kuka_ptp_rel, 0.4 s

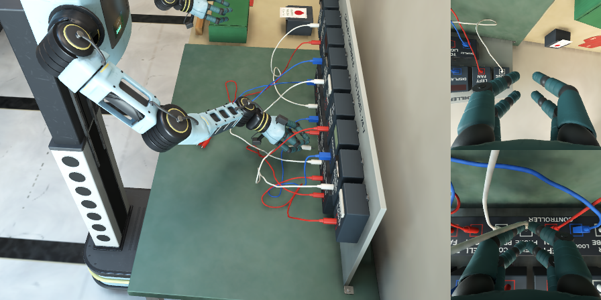R joints 46 13 -87 62 -15 -50 7, 625 -60 92, 85 -1 -53, 1 100 -1, 3, tips 18 -8 131, 19 11 131, -19 7 131, -19 -6 131. L joints 7 99 -76 136 -45 -71 46, 356 422 228, 87 31 -38, -34 94 0, 18, tips 18 18 131, 19 -17 131, -19 -17 131, -19 17 131. Torso joints 900. Base. Camera 465 -967 1112, -5 64 -76, 100 8 0

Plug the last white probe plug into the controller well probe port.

R: PTP_REL {A1 -1.21, A2 -0.71, A3 -0.67, A4 -2.69, A5 -9.88, A6 1.03, A7 7.61}
R: GRIP(0.0)
L: GRIP(19.3)
